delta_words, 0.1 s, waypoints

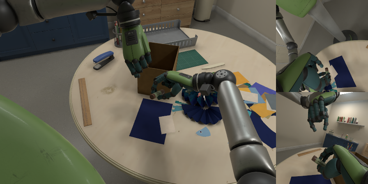R 66 514 505, -61 79 -4, -63 -45 64, 13, tips 17 36 123, 23 65 125, 6 63 125, -10 43 56, -22 41 51. L -8 396 508, 23 94 26, -5 -25 97, 22, tips 15 -21 124, 15 -72 125, 6 -44 74, -10 -40 65, -22 -39 59. Camera 677, -1 70 71, 100 1 0

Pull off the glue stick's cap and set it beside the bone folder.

R left 10 up 3 away 3 tipaway 32 ccw 4 tipright 8 close 13t501521491i499489496m499488495r501499499l500500500 L left 4 up 6 away 2 tipnear 6 ccw 21 close 1t500500500i500500500m500500500r500499501l500500500
